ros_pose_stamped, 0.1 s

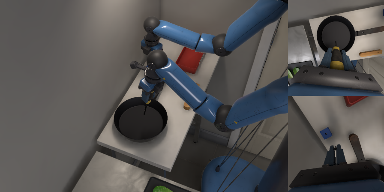R 573 -313 102, 1 1 -100, -85 52 0, 10. L 548 8 222, 16 -7 -99, -60 -80 -3, 30. Camera 429 885 1279, 10 -64 -77, -99 -13 -2
right_pose: {position: {x: 0.5733, y: -0.3130, z: 0.1017}, orientation: {x: -0.489, y: 0.872, z: 0.001, w: 0.004}}
right_gripper: {position: 0.0097}
left_pose: {position: {x: 0.5478, y: 0.0083, z: 0.2216}, orientation: {x: 0.946, y: -0.314, z: 0.085, w: 0.011}}
left_gripper: {position: 0.0298}

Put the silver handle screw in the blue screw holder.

right_pose: {position: {x: 0.5796, y: -0.3416, z: 0.1013}, orientation: {x: -0.305, y: 0.952, z: 0.000, w: 0.004}}
right_gripper: {position: 0.0061}
left_pose: {position: {x: 0.5476, y: 0.0085, z: 0.2217}, orientation: {x: 0.946, y: -0.314, z: 0.086, w: 0.011}}
left_gripper: {position: 0.0200}
